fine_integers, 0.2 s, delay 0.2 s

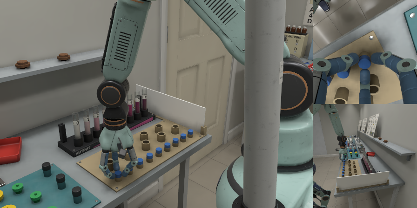R 324 182 31, 0 0 -100, 86 50 0, 24, tips 0 -20 146, 17 10 147, -18 10 147. Base. Camera -225 615 546, 62 -67 -40, -73 -68 1
32368,18156,3117,-15624,-27216,-2,2399,0,-1972,14621,1718,1002,14655,-1757,1031,14656,0,0,0

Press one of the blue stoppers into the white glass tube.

32371,18158,2717,-15640,-27221,-37,310,0,-1829,14629,1400,831,14570,-1445,806,14572,-8,-17,1
